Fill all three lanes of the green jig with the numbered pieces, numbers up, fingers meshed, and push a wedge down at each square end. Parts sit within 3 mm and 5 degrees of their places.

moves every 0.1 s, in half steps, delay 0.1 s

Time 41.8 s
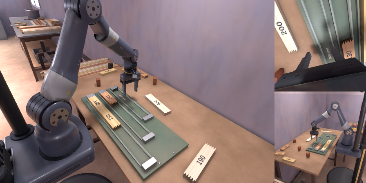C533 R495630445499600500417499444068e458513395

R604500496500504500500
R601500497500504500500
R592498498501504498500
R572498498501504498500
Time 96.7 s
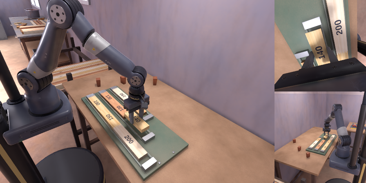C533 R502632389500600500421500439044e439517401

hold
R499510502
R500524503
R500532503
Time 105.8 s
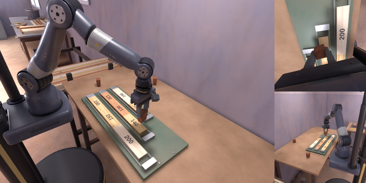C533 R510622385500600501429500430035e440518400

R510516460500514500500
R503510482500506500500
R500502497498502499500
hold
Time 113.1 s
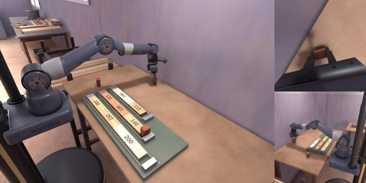C533 R536640504517599499497500400036e456561459

R498498499
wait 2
R498480499
R498460493
R494442478501506498500
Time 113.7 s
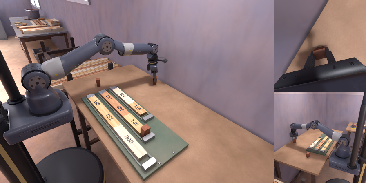C533 R536638504517599499497500400035e456561459

R490434457500512500500
R484440432500516500500
R478460416500522500500
R477474405500524500500
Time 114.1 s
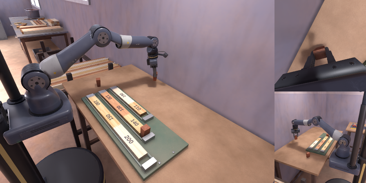C533 R534626495518598498489500401035e453547454

R478484400499526502500
R476492396499526502500
R476498399500526500500
R475498398500528500500
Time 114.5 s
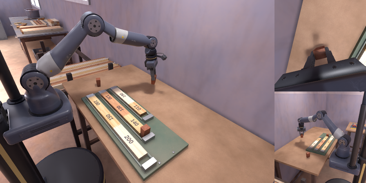C533 R529622473517598495470500405035e448532443

R474498395500528500500
R476498396500526500500
R476498399500526500500
R475498398500528500500
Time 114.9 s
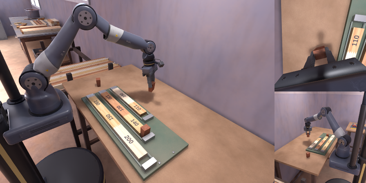C533 R524622451516598492451501413035e444524432

R475500398499526502500
R475500398499526502500
R475502398500526500500
R475506401500526500500
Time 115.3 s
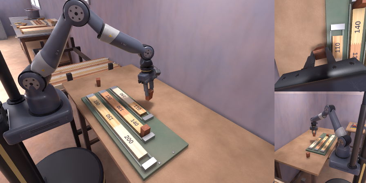C533 R519622429513599489434500425035e441519422

R478510410500524500500
R484514432500518500500
R490516460498510499500
R493510482
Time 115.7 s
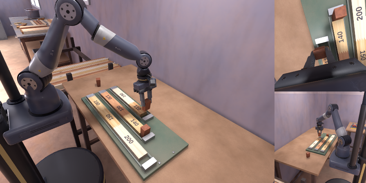C533 R515624409511599487422501437035e439517414

R496502495500502500500
hold
hold
hold
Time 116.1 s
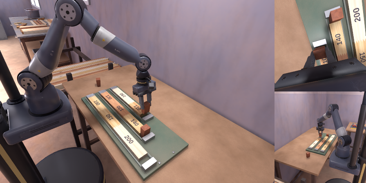C533 R514626407511599487420500439035e440517413

hold
R499500502
hold
R499498502
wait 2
R498510499
R496522499499498502500
R496524499
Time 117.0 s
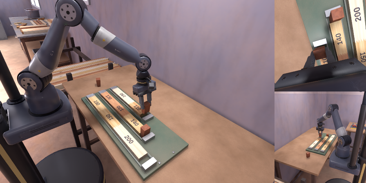C533 R514627407511599487421501439035e440518413

R498522499
R498522499
R498522499
R498522499
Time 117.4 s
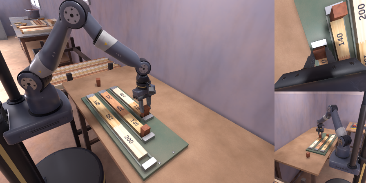C533 R514632407510599486421499439035e443520414

R500520500
hold
R500508500
R500506500
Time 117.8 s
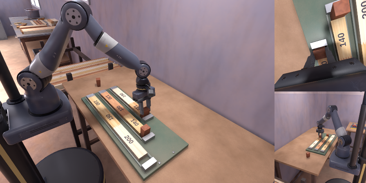C533 R514635407510598486421500439035e444521414

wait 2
R497506500500500500527
hold
R500502500
hold
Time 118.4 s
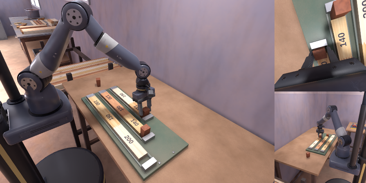C533 R514636407510599486421500439050e444521414

hold
hold
R498488499
R498472499
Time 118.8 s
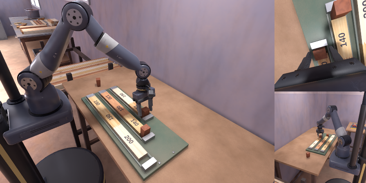C533 R514636407510599486421499439062e444521414

R489456512500496500500
R470446533502488501500
R449452554502480501500
R437472570503474502500
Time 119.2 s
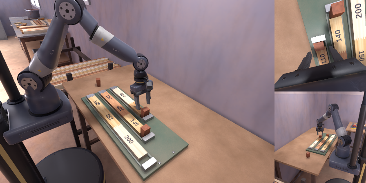C533 R510626412511599487425500434062e438516415

R429490577505470504500
R428498578504468505500
R426500582502468504500
R426500582502468504500
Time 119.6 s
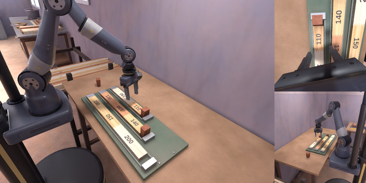C533 R494624429511599492442500418062e427509420

R427500580504470505500
R426500582504470505500
R427500580504470505500
R427500580504468505500
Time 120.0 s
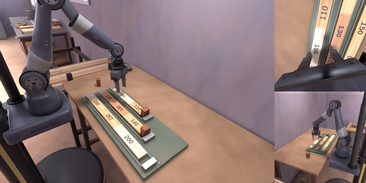C533 R477624447509599496463499407062e418506425

R427500580502468507500
R424500580502468507500
R424500580501468506500
R428500578501470506500
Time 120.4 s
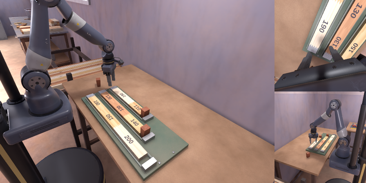C533 R461624464506600499487499401062e410504430

R428500578501470506500
R426500582502468507500
R427502580502470507500
R429506577501470506500
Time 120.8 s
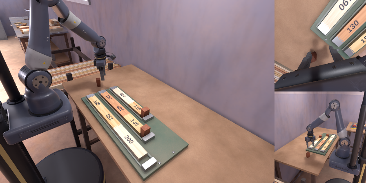C533 R444624482503600500511499401062e405504436

R440512562499476504500
R460518543500484503500
R480516523502490501500
R494506508502496501500
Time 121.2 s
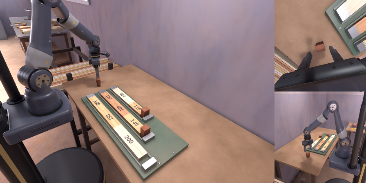C533 R433627493501600499526499403062e403506444

hold
R501500498
hold
hold
hold
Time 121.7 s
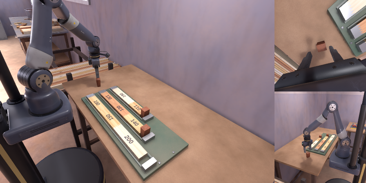C533 R433627494500600500527500404062e403506445

hold
R501498496
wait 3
R501516496
R503534492502502501493
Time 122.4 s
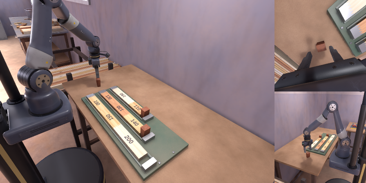C533 R433627494500600500527500404062e403506445

R502540494
R500536497500500500487
R498532499500500500500
R500528497
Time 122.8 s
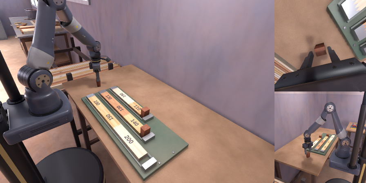C533 R433635493500600500526500404048e406509449

R501516498
hold
hold
R500498497500500500460
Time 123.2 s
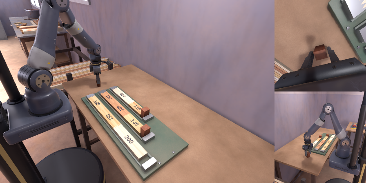C533 R433639493500600500526500403048e408511452

R500498497500500500460
R501500498500500500460
R500500500501500498490
R500500500501500498490
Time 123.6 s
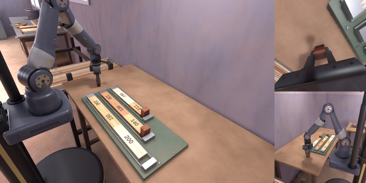C533 R433639493500600500526500403035e408511452

R500500497500500500490
hold
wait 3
R500482497
R502462494
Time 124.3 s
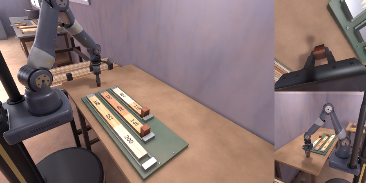C533 R433639493500600500526500403035e408511452

R511442478500504500500
R521434459500510500500
R531442436500514500500
R539462419500518500500
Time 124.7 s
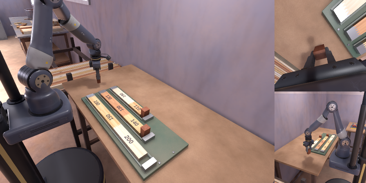C533 R436628488500600500523500403035e404505442

R546476409500520500500
R547488405498520499500
R547496405498520499500
R547498405498522499500
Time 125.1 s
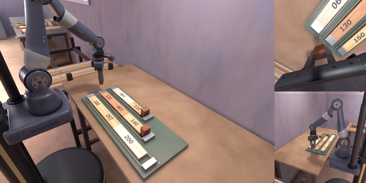C533 R445622470500600501509501400035e403502430

R548500403497522500500
R548500403498520499500
R548500403498520499500
R548500403498522499500
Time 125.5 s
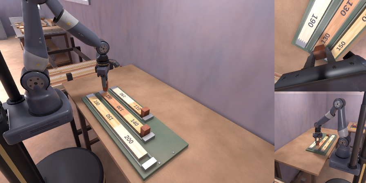C533 R456622449500600501492501400035e405501423

R549502402497522500500
R548502403499520502500
R548500403500520500500
R548500403498522499500
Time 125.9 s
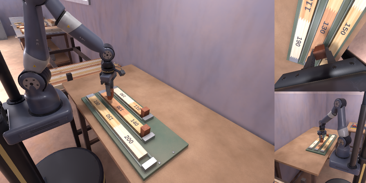C533 R466622428499600501477500403035e410502417

R548500403498522499500
R547500405498520499500
R548502403497520500500
R548502403497522500500
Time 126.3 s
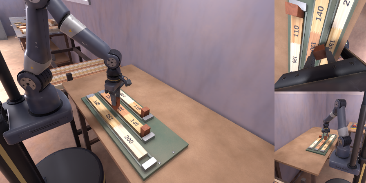C533 R477622408500600501461501408035e416504410

R548500403498522499500
R547500405498520499500
R547500405498520499500
R549500406498522499500
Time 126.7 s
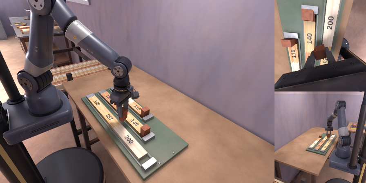C533 R488622387500600501447500415035e425509402

R547500408500522500500
R546500407500520500500
R546500407498520499500
R546502407498522499500
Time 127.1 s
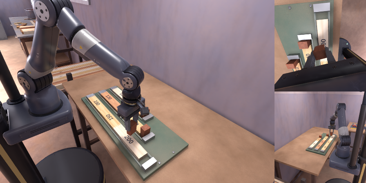C533 R499622366499600501434500425035e434516392

R543506410498522499500
R540510417498518499500
R529514439498514499500
R518516463500508500500
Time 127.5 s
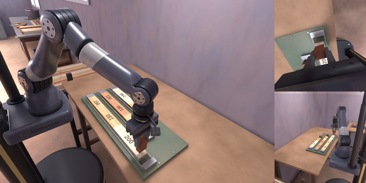C533 R509624346500600501423500436035e442526381

R508510483
hold
R498498503498500499500
R498498503
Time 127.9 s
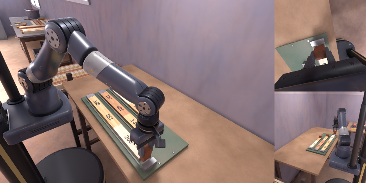C533 R511626341500600501421500439035e445531378

hold
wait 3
R498498503
hold
hold
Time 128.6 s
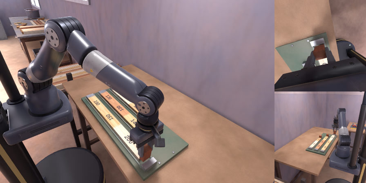C533 R511626341500600500421500439035e444530378

hold
R501508508
R504518515
R503524512
R499522504
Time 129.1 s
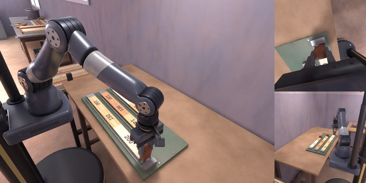C533 R512628343500600500421500439035e445531379

R499522502
R499522502
R499522502
R500520500
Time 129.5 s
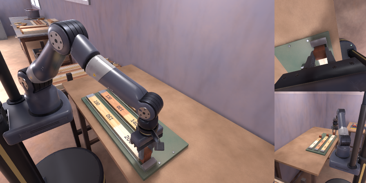C533 R512634344500600500421500439035e447533378

hold
R497506500
hold
R499504502
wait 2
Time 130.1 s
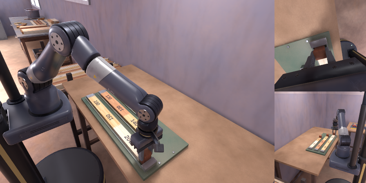C533 R512635343500600500421500439035e447533378

R497506500500500500527
hold
hold
R500498500
hold
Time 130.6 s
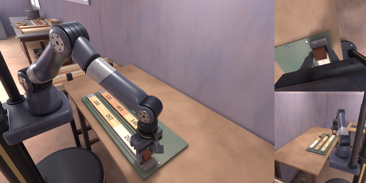C533 R512636343500600500421500439054e447534378

hold
R499486502
R499468502
R499446502
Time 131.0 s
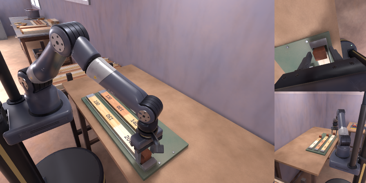C533 R512635343500600500421500439062e447533378

R495426504
R482420511
R459430521
R449450527
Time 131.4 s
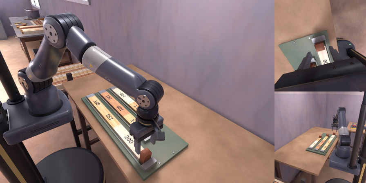C533 R510621344500600500421500439062e442527381

R453470525
R470484517
R486492509
hold
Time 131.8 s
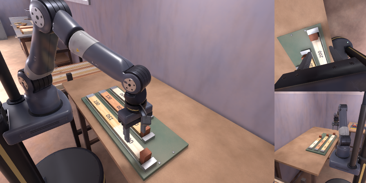C533 R501613349500600500421500439062e433518385

hold
hold
hold
hold
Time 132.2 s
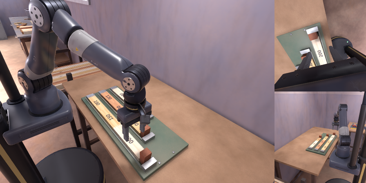C533 R501613349500600500421500439062e433517385

hold
hold
hold
hold
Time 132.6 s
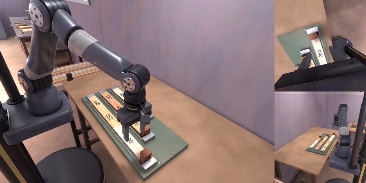C533 R501613349500600500421500439062e433517385

done
